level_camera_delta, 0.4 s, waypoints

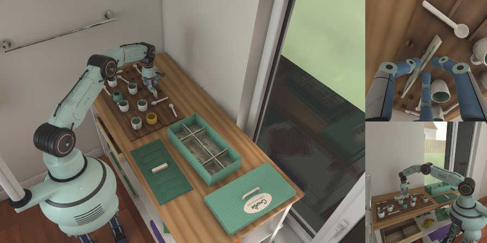R -191 1194 1395, 3 100 2, -85 3 -53, 22, tips 0 -19 146, 16 10 147, -17 10 146. Base. Camera 1274, 0 73 68, 100 0 0

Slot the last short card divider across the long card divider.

R500511499500500500485t500507500i492495499m506496500
